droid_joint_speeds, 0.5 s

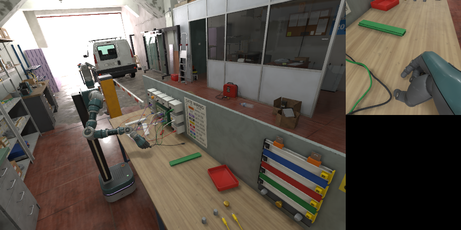R joints -37 38 42 101 20 -51 95, 322 -638 919, 58 -1 -81, -7 -100 -4, 17, tips 15 25 125, 15 69 126, 6 44 74, -10 40 66, -22 39 59. Torso joints 801. Base. Camera -18 -1815 1763, 41 80 -44, 86 -50 -11

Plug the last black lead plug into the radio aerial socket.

[-0.03, 0.31, 0.01, -0.42, 0.46, 0.30, -0.33, 0.82, 0.000, 0.000, 0.000, 0.000, 0.000, 0.000, 0.000, 0.000, 0.000, 0.000, 0.000, 0.000, 0.000, 0.000, 0.000, -0.001, 0.000, 0.000, 0.000]
